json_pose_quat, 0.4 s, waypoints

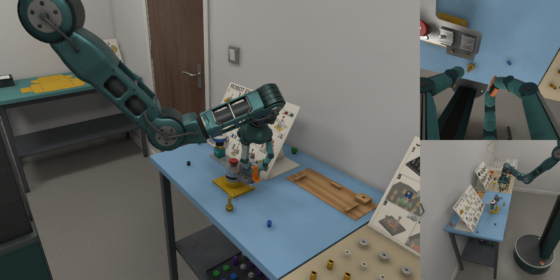R 516 -148 1036, 2 0 -100, -27 -96 -1, 43, tips 0 -56 152, 14 8 153, -15 9 153. Base. Camera -58 -763 1529, 51 74 -44, 82 -57 -2
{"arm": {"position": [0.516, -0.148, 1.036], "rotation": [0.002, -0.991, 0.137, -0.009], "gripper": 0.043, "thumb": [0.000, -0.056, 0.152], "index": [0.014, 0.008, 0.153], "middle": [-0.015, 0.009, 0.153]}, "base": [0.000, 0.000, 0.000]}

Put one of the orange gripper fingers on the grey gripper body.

{"arm": {"position": [0.565, -0.082, 1.051], "rotation": [0.008, -0.999, 0.038, 0.009], "gripper": 0.028, "thumb": [0.000, -0.055, 0.152], "index": [0.004, 0.003, 0.147], "middle": [-0.004, 0.003, 0.148]}}
